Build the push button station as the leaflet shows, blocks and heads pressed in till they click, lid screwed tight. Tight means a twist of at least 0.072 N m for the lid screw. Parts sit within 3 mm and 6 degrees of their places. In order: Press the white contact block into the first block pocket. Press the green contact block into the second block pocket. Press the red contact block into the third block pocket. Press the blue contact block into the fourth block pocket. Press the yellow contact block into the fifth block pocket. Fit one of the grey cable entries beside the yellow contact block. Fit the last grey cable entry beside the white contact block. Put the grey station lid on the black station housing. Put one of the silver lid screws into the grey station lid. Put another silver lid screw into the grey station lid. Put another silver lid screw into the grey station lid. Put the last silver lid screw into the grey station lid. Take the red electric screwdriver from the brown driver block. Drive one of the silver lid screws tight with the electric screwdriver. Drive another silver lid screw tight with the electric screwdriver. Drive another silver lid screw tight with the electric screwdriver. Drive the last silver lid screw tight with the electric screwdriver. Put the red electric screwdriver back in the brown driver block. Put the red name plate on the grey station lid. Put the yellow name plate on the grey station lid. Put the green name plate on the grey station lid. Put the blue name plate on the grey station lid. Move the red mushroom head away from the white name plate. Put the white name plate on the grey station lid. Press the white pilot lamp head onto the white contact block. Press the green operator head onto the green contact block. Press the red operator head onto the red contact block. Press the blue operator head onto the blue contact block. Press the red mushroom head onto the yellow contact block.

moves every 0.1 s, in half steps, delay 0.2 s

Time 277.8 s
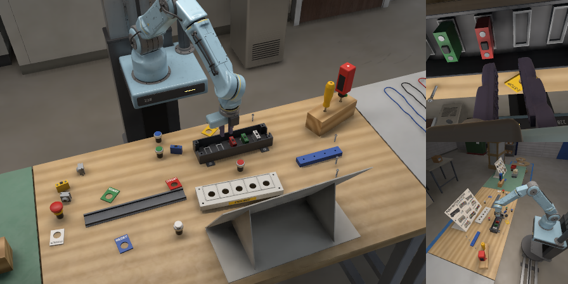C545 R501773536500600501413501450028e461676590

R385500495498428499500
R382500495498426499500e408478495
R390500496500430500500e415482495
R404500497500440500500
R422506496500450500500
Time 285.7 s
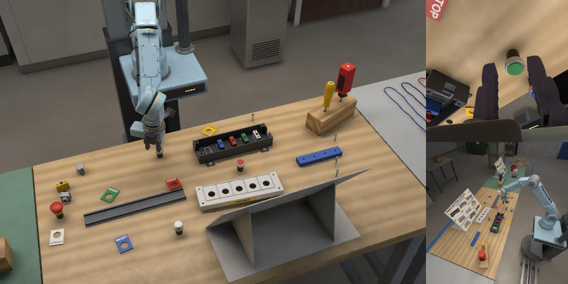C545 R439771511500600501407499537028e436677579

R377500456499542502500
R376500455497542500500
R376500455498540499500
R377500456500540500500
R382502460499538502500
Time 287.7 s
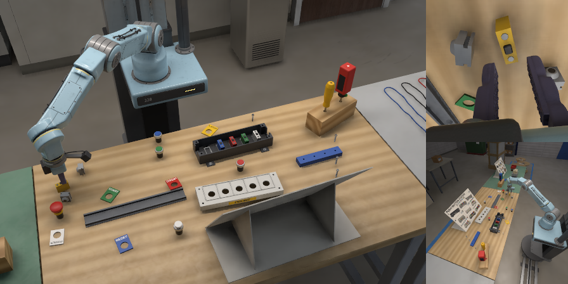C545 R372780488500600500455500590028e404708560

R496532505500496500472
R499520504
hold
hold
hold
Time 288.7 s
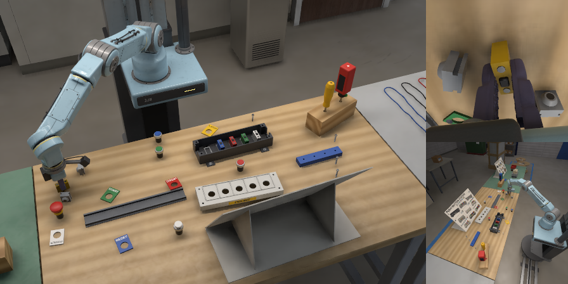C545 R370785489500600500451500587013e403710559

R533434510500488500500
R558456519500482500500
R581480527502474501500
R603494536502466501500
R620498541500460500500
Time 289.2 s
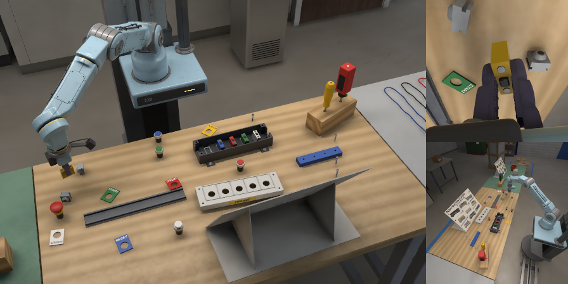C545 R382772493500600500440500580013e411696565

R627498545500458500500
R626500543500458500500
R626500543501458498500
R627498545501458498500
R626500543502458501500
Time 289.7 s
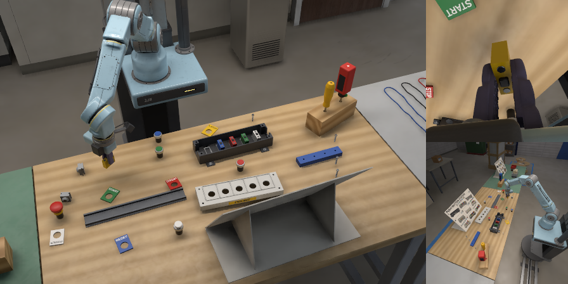C545 R415772504500600500414500551013e427681575

R626500543502458501500
R628500543500458500500e542480527
R627500545500458500500
R626500543500458500500
R627500542501458498500
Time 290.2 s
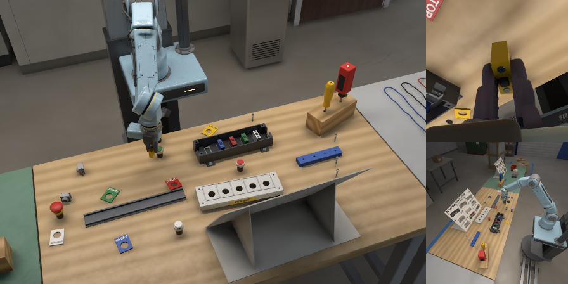C545 R450772516499600500401499513013e440675583

R622500541501458498500
R614500539500462500500
R596504533500468500500
R576510526500476500500
R546528515500484500500
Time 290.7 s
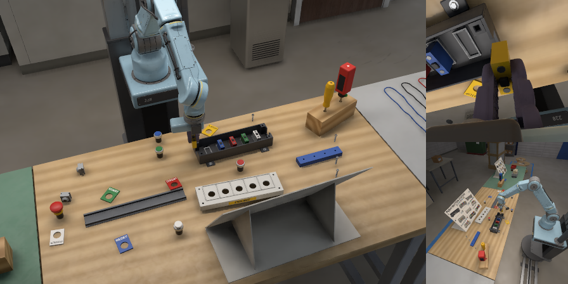C545 R482772527499600500403500476013e453674587

R527546511501490498500
R510548503
R503536500498500499500
R500518500
R499508502
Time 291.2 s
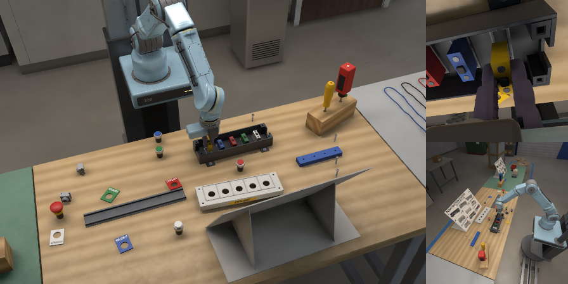C545 R489782529500600500405500468013e458679584

hold
hold
hold
R498506499502500501500
R500512497504500501500
R501514498
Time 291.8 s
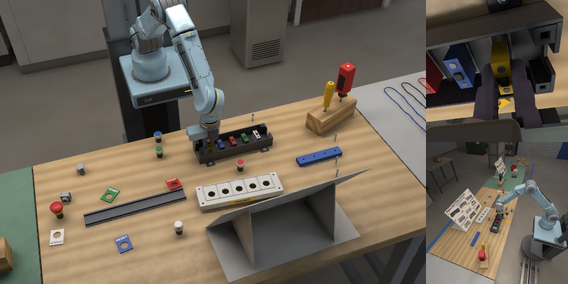C545 R489784529500600500405500468013e458680584

R500514500
R500516500
R500516500
R500504500
R500496500
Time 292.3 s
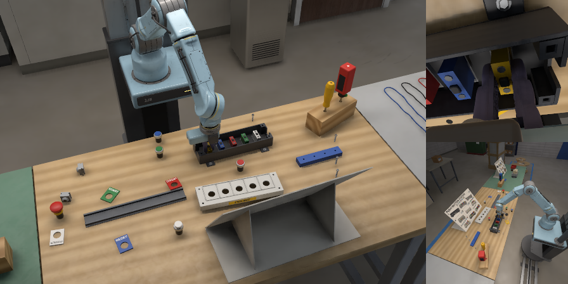C545 R489787529500600501405500468013e459682582

hold
hold
R500496500502500501514
R500496500502500501506
hold
hold
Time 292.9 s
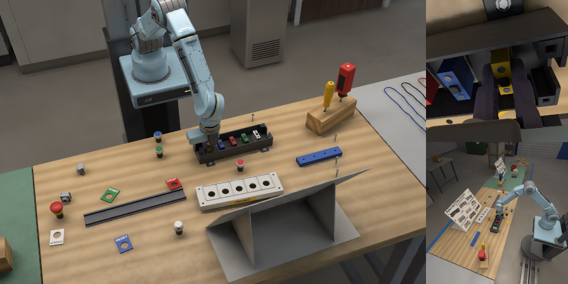C545 R489787529500600501405500468015e459682582

R500500500500500500500
R500498500
R502492501
R502472501
R497454500500498500500
R482446494500494500500
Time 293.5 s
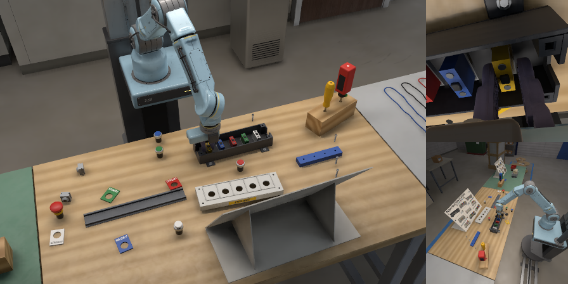C545 R489785529500600501405500469019e458680583

R464448485498488499523
R443466476497482500500
R425488470497476500500
R405498463497470500500
R389498458496466499500
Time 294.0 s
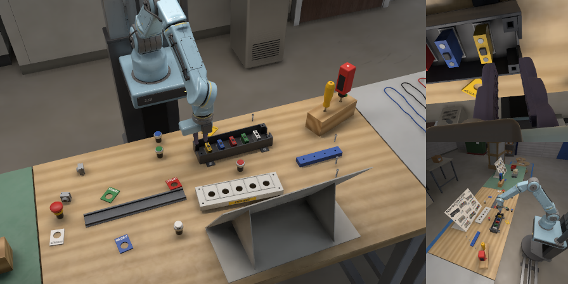C545 R480773526500600500409500458031e449675585

R386500455494464501500
R383500453494462501500
R384500454494462501500
R383500455493464502500
R381500454495464504500
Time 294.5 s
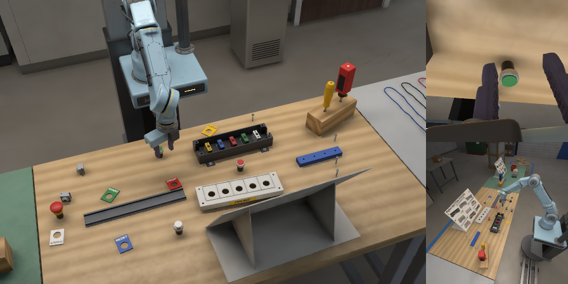C545 R449773514500600495428497431042e430675581

R384500454496464502500
R386500455494464501500
R384500454493464502500
R383500453494462505500
R383500453494462505500
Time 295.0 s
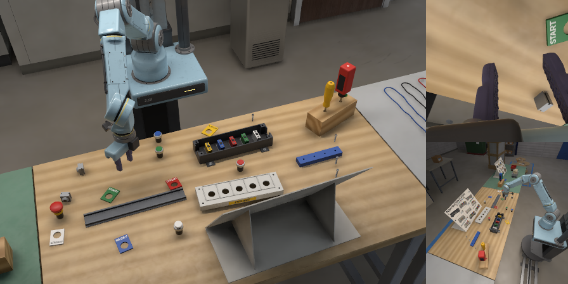C545 R417773501501600490456491411042e410681576

R384500454495464504500
R386500455495464504500
R398502459495468504500
R414504467495474504500
R432518473496478505500
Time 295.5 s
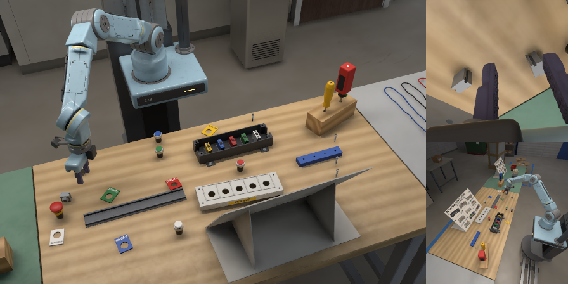C545 R385773489501599485490486402042e392694572

R450532479498484503500
R473536489499492502500
R490530497
R498518499
R500510500
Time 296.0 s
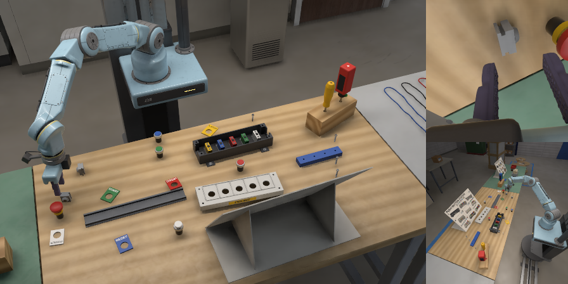C545 R371779484501599483505483402042e386704568

hold
hold
hold
R510516497
R518530493
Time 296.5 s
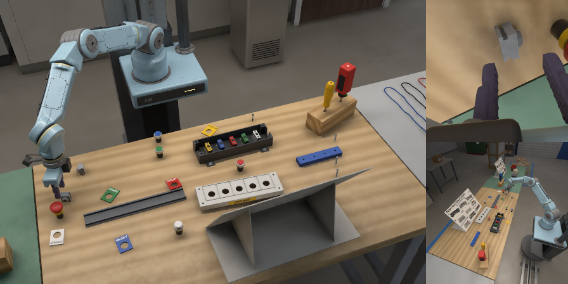C545 R371781484501599483505483402042e386704568

R516538492
R505532494497500500460
R500518497498500499460
R498504499500500500460
hold
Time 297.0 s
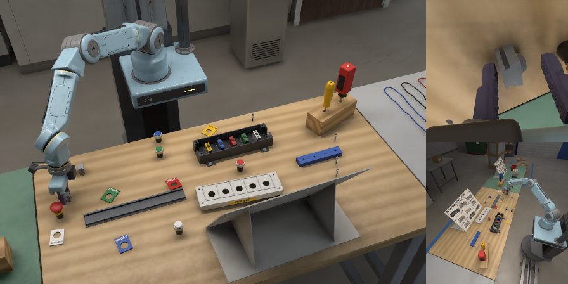C545 R374789482501598483505482402031e386708566

R500500500
hold
R500496500
R503476500
R506450502500502500500
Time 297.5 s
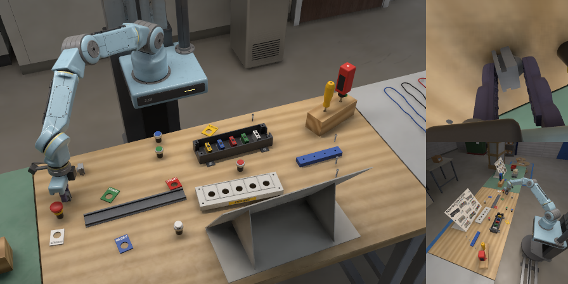C545 R374788482501598483505483402023e386708566

R523426510501508498500
R541416519502514497500
R569428528504524495500
R592454538505532496500
R603480544506536495500
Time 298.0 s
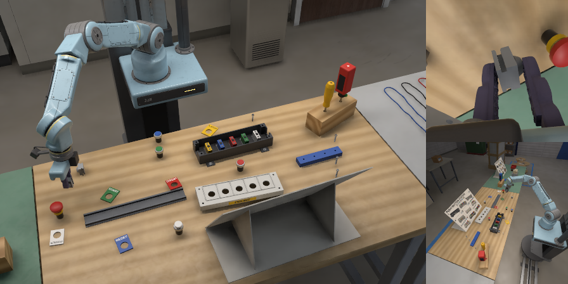C545 R383770486501599483493484402023e393694571

R610494547506538495500
R611500550506538495500
R613500549505540496500
R615500550505542496500e564466519
R615500548505540496500
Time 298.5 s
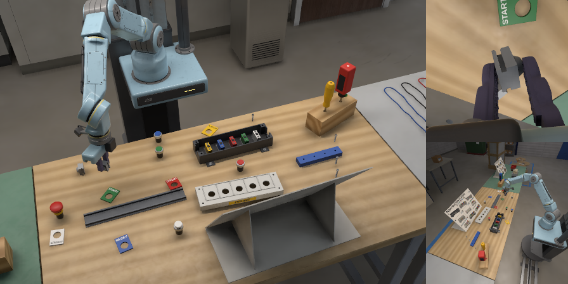C545 R413768499500599489458490410023e411680577

R615500548508540496500
R616500549507540498500
R615500548507540498500
R616500549507542498500
R613500549506542499500
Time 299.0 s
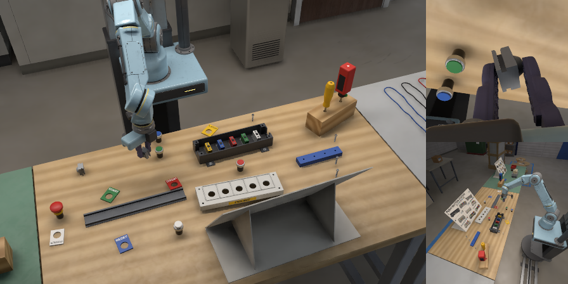C545 R441768510500600494430495429023e425675581

R610500547506540499500
R595500540504534498500
R580504534503528500500
R562520527503522500500
R545536520503516500500
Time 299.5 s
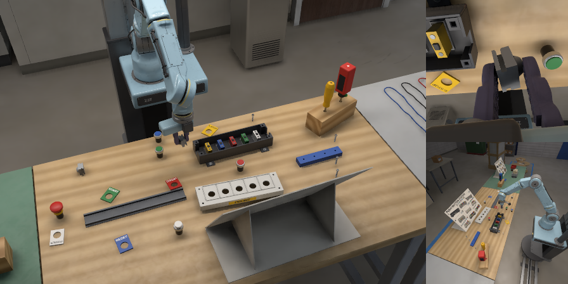C545 R472768523500600498408499461023e446672587

R522538507
R508530503500502500500
R502518501
R500508500
hold
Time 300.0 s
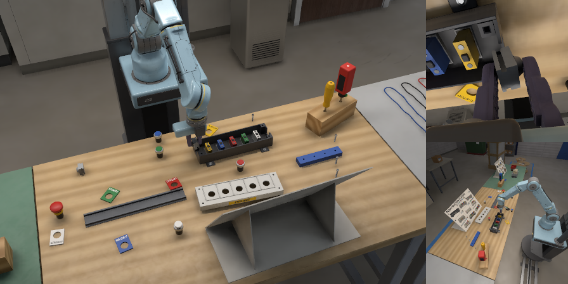C545 R479776526500600500405500468023e451676585

hold
hold
R500492497497500510500
R500486497494500521500
R501494498494500521500
R500506497495500516500
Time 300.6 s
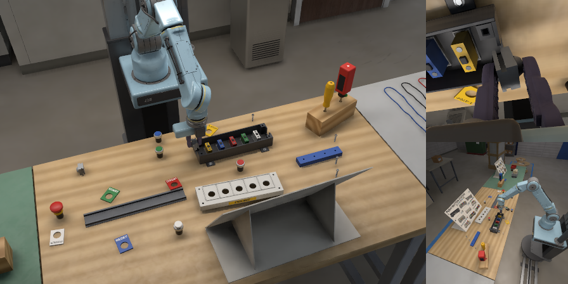C545 R479776526495600498405495468023e454676586

R500510497497500510500
R500506500
hold
hold
hold
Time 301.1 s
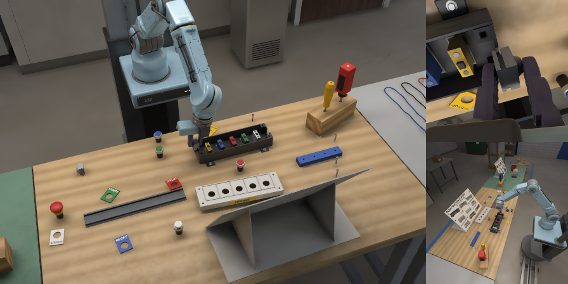C545 R479776525484599495406484469023e459677587

R502508501
R502516501
R500526500500500503500
R500532500
R500536500
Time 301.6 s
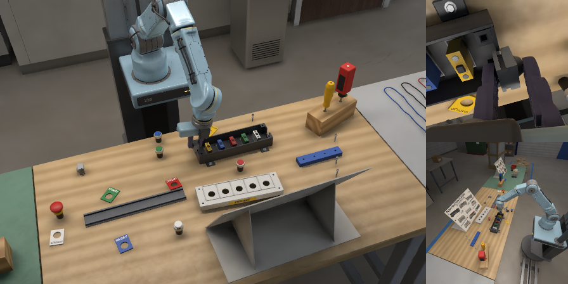C545 R479779525484599495406484469023e459678586

R500532500
R500518500
R500506500
hold
hold
